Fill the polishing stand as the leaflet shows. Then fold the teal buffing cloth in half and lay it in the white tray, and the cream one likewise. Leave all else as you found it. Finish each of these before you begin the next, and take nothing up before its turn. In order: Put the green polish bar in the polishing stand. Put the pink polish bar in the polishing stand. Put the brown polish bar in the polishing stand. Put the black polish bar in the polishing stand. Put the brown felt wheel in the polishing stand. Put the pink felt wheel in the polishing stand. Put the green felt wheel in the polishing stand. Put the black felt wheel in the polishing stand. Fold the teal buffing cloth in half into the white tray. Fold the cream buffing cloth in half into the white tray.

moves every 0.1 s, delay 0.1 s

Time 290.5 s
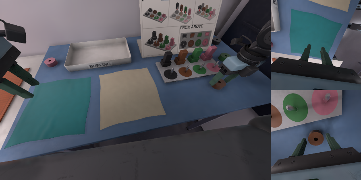C557 R591585322500600500598500521066e639536261 L422556292500600500519500402034e363525249

R500503500500500500460
R500502500500500500490
R500500500500500500490
R498490501500499500490
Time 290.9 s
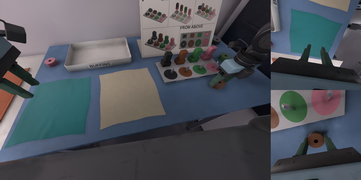C557 R591587322500600500598500521051e640537261 L422556292500600500519500402034e363525249

R494477504500498500500
R483467510500492500500
R471464516500487500500e485489533
R464467520500483499500e479488538
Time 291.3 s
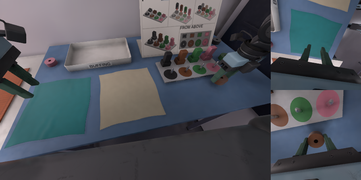C557 R588578324500600500596500527051e637536265 L422556292500600500519500402034e363525249

R461475522500481499500
R457491524500480500500
R457504524501481500500
R467508518501485500500
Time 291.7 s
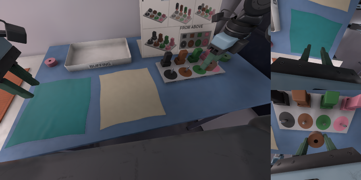C557 R570568333500600500585500552051e626532283 L422556292500600500519500402034e363525249

R478507512500489501500
R488504507500494501500
R494502503
R498500501501499500500
